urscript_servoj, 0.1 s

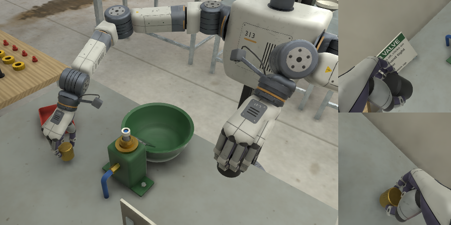R joints 82 56 -95 77 75 -43 22, 676 -371 840, 0 0 -100, 99 12 0, 22, tips 15 21 124, 15 72 125, 6 44 67, -10 40 59, -21 40 54. L joints 105 40 -85 107 74 -81 58, 567 114 1072, 0 0 -100, -99 17 0, 47, tips 15 -13 124, 21 -75 125, 4 -76 125, -12 -68 122, -28 -70 110. Torso joints 631. Base. Camera 962 214 1508, -63 -42 -65, -59 81 5
servoj([1.4331, 0.9777, -1.6526, 1.3509, 1.3041, -0.7429, 0.3824]) # right
rq_move(197) # right
set_thumb([0.015, 0.021, 0.124]) # right
set_index([0.015, 0.072, 0.125]) # right
set_middle([0.006, 0.044, 0.067]) # right
set_ring([-0.010, 0.040, 0.059]) # right
set_little([-0.021, 0.040, 0.054]) # right
servoj([1.8314, 0.7064, -1.4833, 1.8621, 1.2923, -1.4088, 1.0130]) # left
rq_move(129) # left
set_thumb([0.015, -0.013, 0.124]) # left
set_index([0.021, -0.075, 0.125]) # left
set_middle([0.004, -0.076, 0.125]) # left
set_ring([-0.012, -0.068, 0.122]) # left
set_little([-0.028, -0.070, 0.110]) # left
set_torso([0.631])
set_base([0.000, 0.000, 0.0000])

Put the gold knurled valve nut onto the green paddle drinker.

servoj([1.4895, 0.9937, -1.6216, 1.3294, 1.4902, -0.7976, 0.1085]) # right
rq_move(237) # right
set_thumb([0.017, 0.046, 0.117]) # right
set_index([0.018, 0.049, 0.118]) # right
set_middle([0.006, 0.044, 0.065]) # right
set_ring([-0.010, 0.041, 0.057]) # right
set_little([-0.021, 0.040, 0.053]) # right
servoj([1.8362, 0.7047, -1.4805, 1.8578, 1.2975, -1.4127, 1.0096]) # left
rq_move(170) # left
set_thumb([0.016, -0.039, 0.119]) # left
set_index([0.019, -0.061, 0.123]) # left
set_middle([0.005, -0.066, 0.123]) # left
set_ring([-0.012, -0.067, 0.121]) # left
set_torso([0.628])
